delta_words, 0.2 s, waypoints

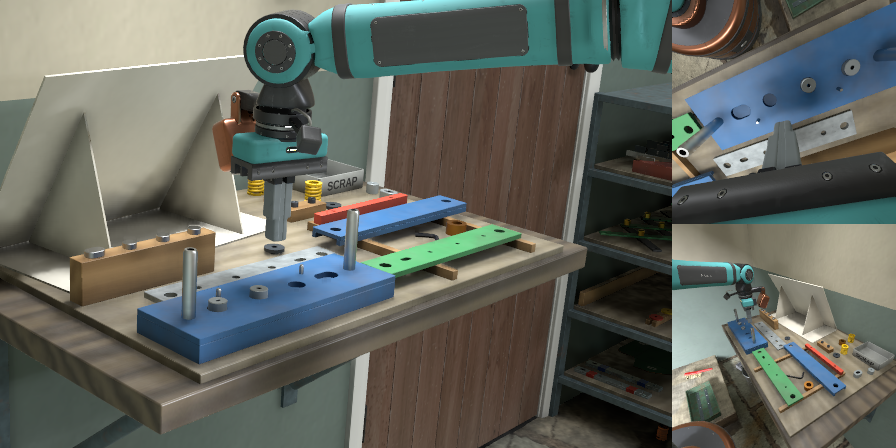R -47 385 1219, 0 100 -1, -79 0 -61, 0. Base. Camera 493, 2 29 96, 100 -7 0

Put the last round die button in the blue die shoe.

R right 16 down 4 away 63 cw 1 open 36 B500500500
